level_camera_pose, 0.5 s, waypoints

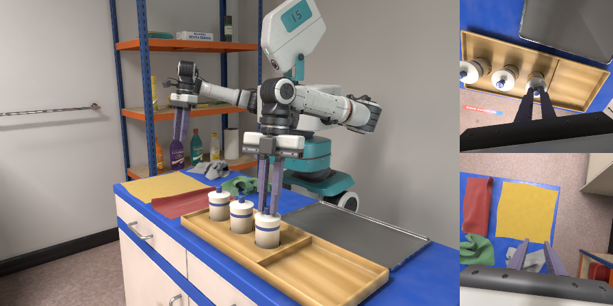R -196 247 1263, -13 99 -11, -60 0 80, 40. L 82 301 705, -8 98 -15, 88 0 -47, 17. Base. Camera 404, 0 24 97, 100 1 0
R451562566487599489440500580040 L521575426492598485588500453017 B500500500

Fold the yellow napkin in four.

L521575426492598485588500453032
